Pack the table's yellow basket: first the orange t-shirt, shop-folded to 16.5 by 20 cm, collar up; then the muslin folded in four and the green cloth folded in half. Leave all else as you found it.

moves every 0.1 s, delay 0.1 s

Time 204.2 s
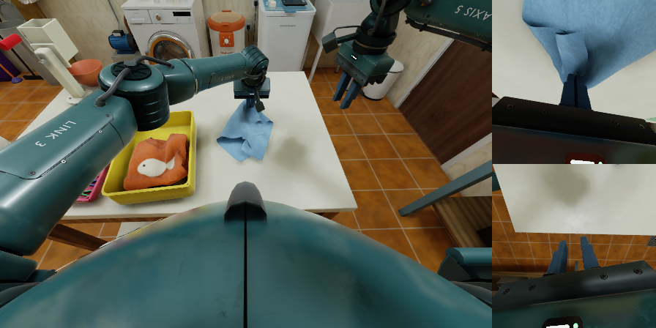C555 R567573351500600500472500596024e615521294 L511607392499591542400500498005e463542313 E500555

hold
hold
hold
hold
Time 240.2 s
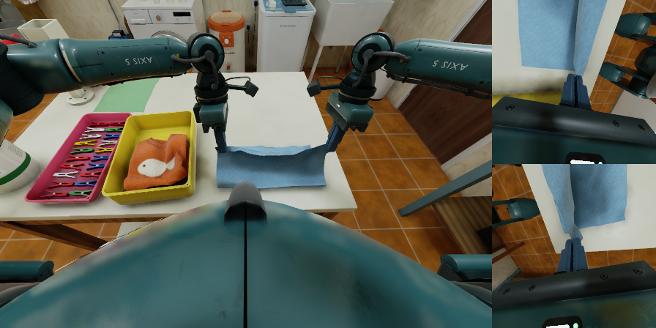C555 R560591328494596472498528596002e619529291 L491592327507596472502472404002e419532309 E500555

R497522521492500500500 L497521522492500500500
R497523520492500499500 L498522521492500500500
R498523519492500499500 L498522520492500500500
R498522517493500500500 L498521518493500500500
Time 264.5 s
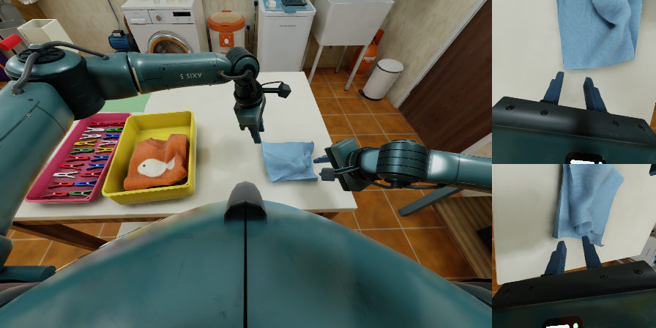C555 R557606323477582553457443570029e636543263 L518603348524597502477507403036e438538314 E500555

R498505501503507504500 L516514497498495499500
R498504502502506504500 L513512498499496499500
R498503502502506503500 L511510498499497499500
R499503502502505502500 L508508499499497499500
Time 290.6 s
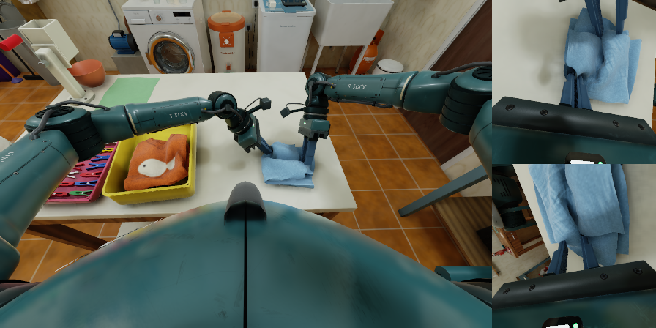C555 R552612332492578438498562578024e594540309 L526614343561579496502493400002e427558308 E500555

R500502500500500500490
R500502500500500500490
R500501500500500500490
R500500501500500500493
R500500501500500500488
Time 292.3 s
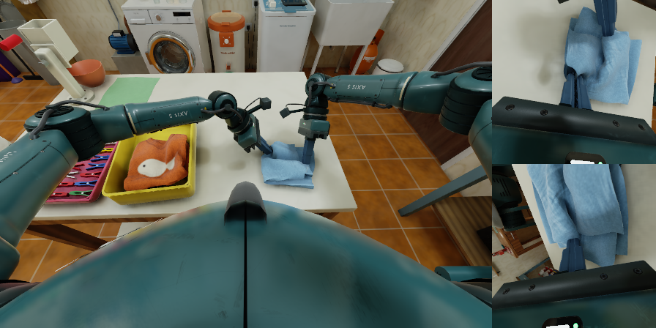C555 R552612332492578438498562578000e594540308 L525614343561579496502493400002e427557308 E500555

L500503500
R500499501501500500500
R501499501
R501498502502501501500
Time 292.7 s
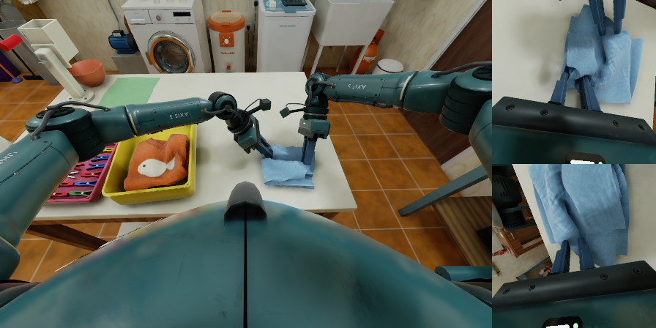C555 R552612332492578438498562579020e594540308 L525615343561579496502493400027e427558308 E500555

R501498502
R502497502502501501500 L500499501500500501500
R502496502502500501500 L500498500
R503495503504500503500 L499497500500501501500
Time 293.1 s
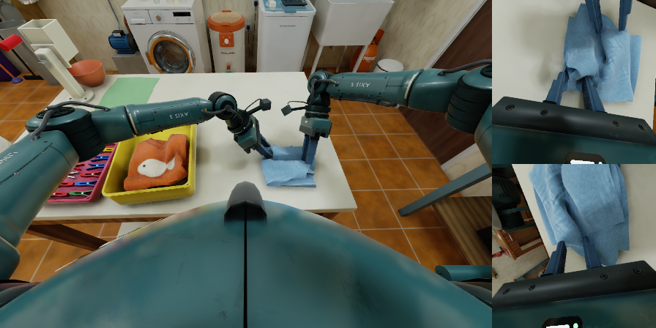C555 R552611333491580440499560580029e596539308 L525614343561579496502493400031e427558308 E500555

R504494504505499504500 L499497500500502502500
R507492505508498507500 L498495501502503505500
R509491506510495510500 L497493500503504507500
R512490507511494512500 L496492499503505508500
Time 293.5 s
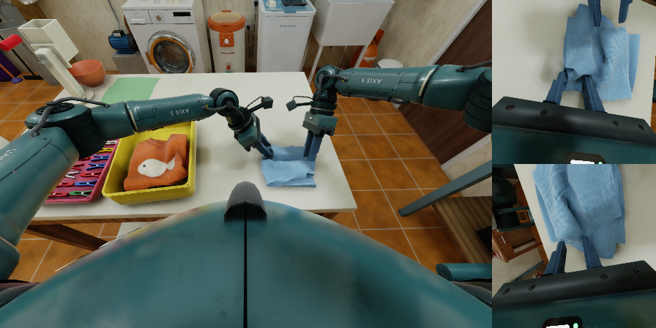C555 R554608334487583446494553584029e601536305 L525613343558581495500494400031e428556309 E500555

R512490507512494513500 L496491499503506507500
R513491507512494512500 L496491500504506507500
R513493506511494512500 L497491500504506507500
R512496505511492511500 L499492500505509507500
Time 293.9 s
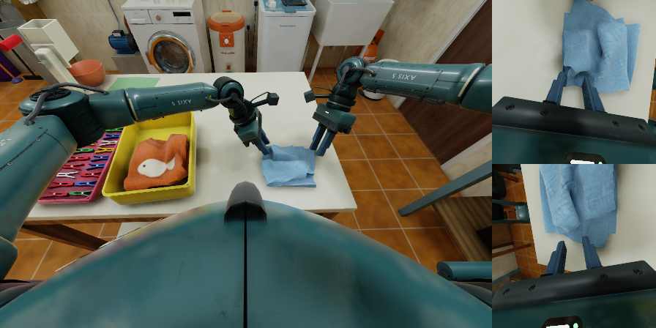C555 R559604337475588459478536591029e611535299 L523609343549587496493499400031e430550311 E500555

R511498505512489510500 L501494500506513506500
R510498505512487509500 L504494500507515505500
R510498505512487509500 L505494500507516505500
R510499504512487509500 L507494500507516505500
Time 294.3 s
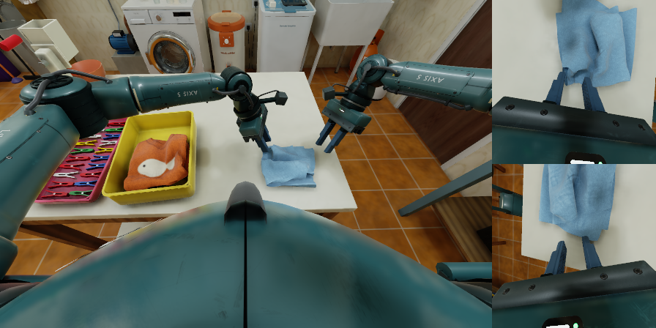C555 R563603339468589468462519591029e618535293 L523607343541591496479505402031e434546313 E500555

R510500504513487509500 L508495500506516504500
R509500504512487508500 L510496499506516504500
R509499505512487508500 L510496500507516505500
R509499504512487509500 L510496499507517505500
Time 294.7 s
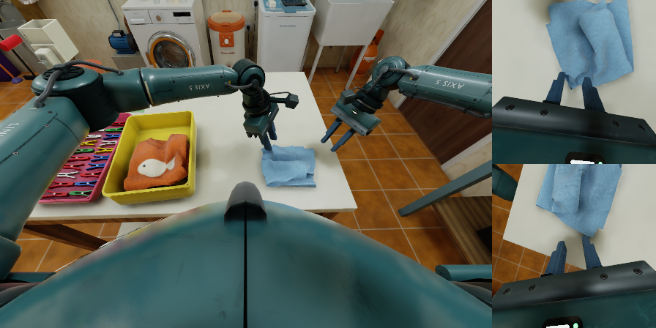C555 R567602341460589478443494582029e622537287 L527604343533594496454513412031e440543314 E500555

R509500503512487509500 L510497499507517505500
R508500502512487508500 L511498500507516504500
R508500502512487507500 L510499501506516504500
R507500501512488506500 L509500500505517504500
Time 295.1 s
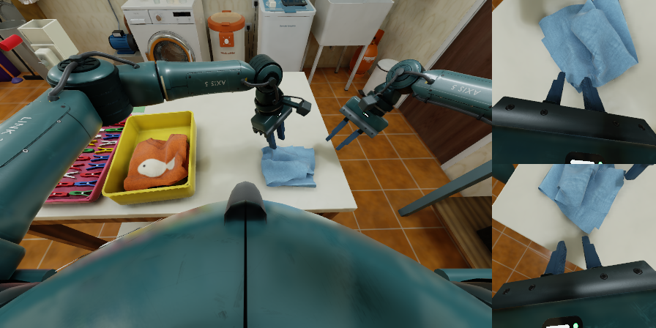C555 R571602342453587485430473567029e626539283 L531603343526597499433517428031e447541315 E500555

R507500501512488505500e506500491 L510500500503517503500
R507500501511488505500e505499492 L511500500503517503500
R507501502511488504500 L511501500503517503500
R506502502511489504500 L511502500503517503500
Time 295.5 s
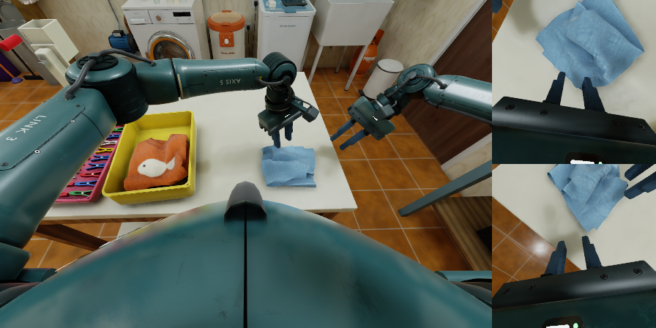C555 R574602343448585491423457547029e628539279 L535603343520598499417517447031e455540314 E500555

R506501501511489504500 L511502500503517503500
R506501500510489504500 L511502500503516503500
R505501500510490503500 L511502501503515503500
R504502500509491503500 L509502501502513502500
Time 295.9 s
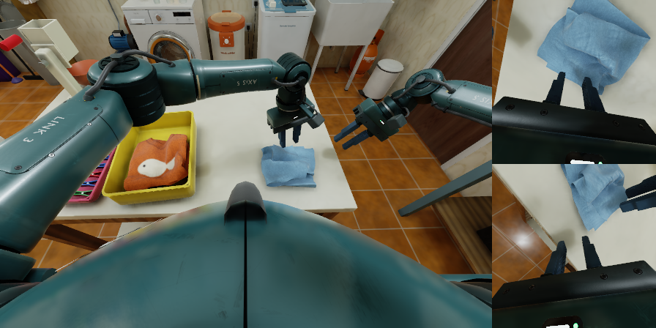C555 R576603343444582495420447527029e630541276 L540604343516599499406515470031e462540313 E500555

R503502500508492503500 L508502500502512502500
R503501500506493503500 L507502500502510502500
R503501500505494502500 L507502501502509501500
R502501500505495501500 L506502501501507501500
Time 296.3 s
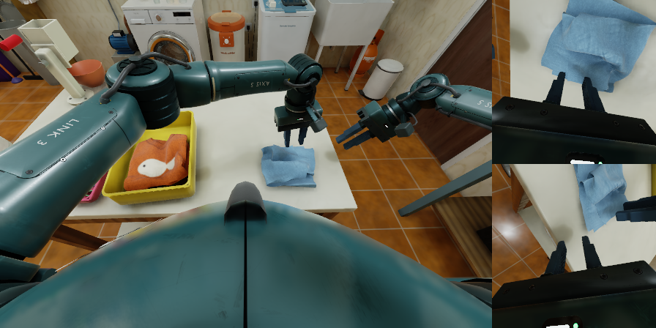C555 R577603343440580498420441511029e631542274 L544605343512599499401512488031e469540312 E500555

R501501500504497501500 L505502500501506501500
R501501500502498501500 L503501499501504501500
R501501500501498501500 L501501500
L501500501500501500500
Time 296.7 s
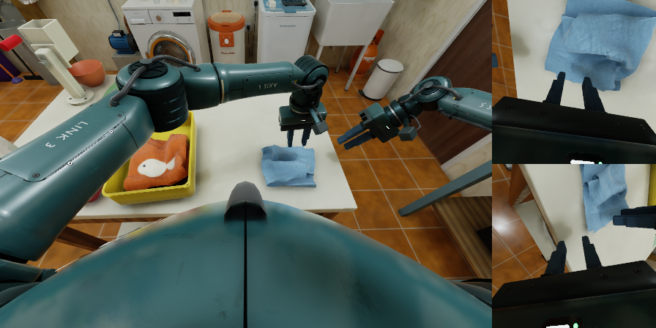C555 R578604343439579499421439503029e631542273 L546605343511599500401511497031e472540311 E500555

R500500500
hold
hold
L499499499
L497498500500498499500
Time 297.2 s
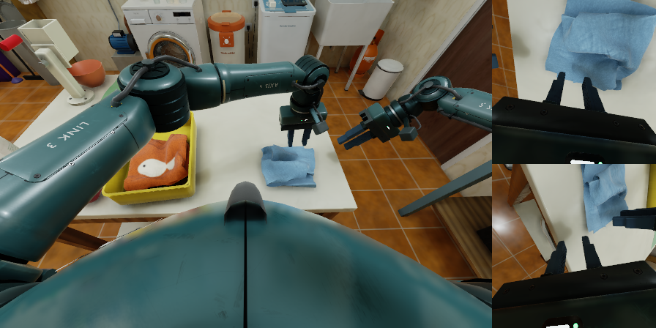C555 R578604343439579498421439502029e631542273 L546605343511599500401511498031e472540311 E500555

R499501500 L495497500500497498500
R498501500 L493495500499496498500
R497502500501500501500 L490493499499495497500
R496503500 L488492499499493496500
